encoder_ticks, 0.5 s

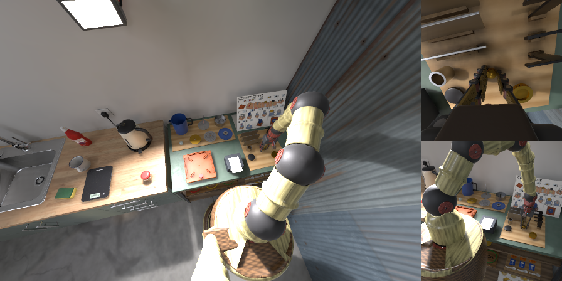R joints 32 39 39 80 0 22 -30, 509 -298 881, 0 0 -100, -4 -100 0, 23. Torso joints 420. Base. Camera 46 179 1896, 50 -5 -87, -11 -99 0
2413,2494,2491,2961,2052,2293,1705,23,420,0,0,2048

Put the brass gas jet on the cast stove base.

2388,2386,2487,3041,2043,2323,1691,0,421,0,0,2048
